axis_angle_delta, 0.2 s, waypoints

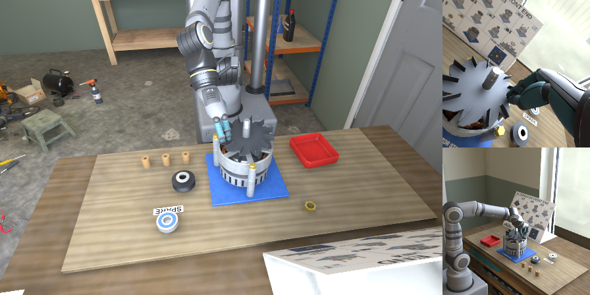R 463 -59 154, 6 17 -98, 100 -1 6, 0, tips 13 36 103, 20 43 106, 5 43 104. Base. Camera 913 -127 527, -74 10 -67, 14 99 -1

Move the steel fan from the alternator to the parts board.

position: 0.0 0.0 2.0; rotation: 0.89 -0.46 -0.01 2.9; thumb: 0.8 4.1 -3.5; index: -0.9 -2.6 -1.6; middle: -0.2 -2.1 -1.4
base: 0.0 0.0 0.0
